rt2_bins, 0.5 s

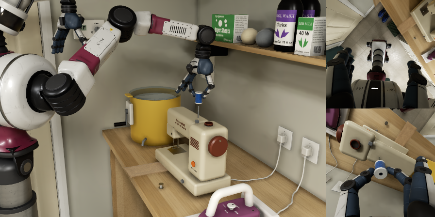R 537 -505 1232, 1 6 -100, 19 98 6, 25, tips 0 -22 144, 23 86 142, 0 20 146, -23 85 142. L 389 -14 1397, 0 0 -100, 0 -100 0, 126, tips 0 76 145, 23 -74 147, 0 -74 147, -23 -74 147. Camera -707 -878 1561, 88 37 -29, 39 -92 0

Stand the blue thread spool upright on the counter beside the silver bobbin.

0 115 130 128 128 128 128 234 128 128 128 128 126 128 128 128 128 128 123 130 128 128 128 128 128 128 0 128 128 128 128 128 128 128 128 128 128 128 128
